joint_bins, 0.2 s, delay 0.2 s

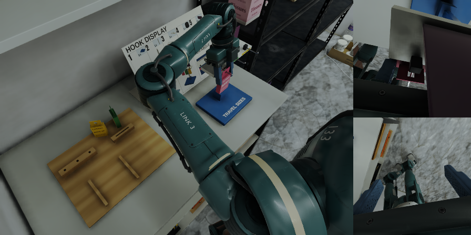R joints 149 73 -118 112 -61 111 -118, 330 -351 370, -3 2 -100, -37 -93 -1, 110. L joints 94 20 -88 75 -73 96 -96, 491 61 222, -22 -12 -97, 47 -88 0, 49. Torso joints 453. Base. Camera 3 365 756, 56 -15 -81, -28 -96 -2

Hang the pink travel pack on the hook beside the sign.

128 128 128 128 128 128 128 255 128 128 128 128 128 128 128 162 128 128 128 128
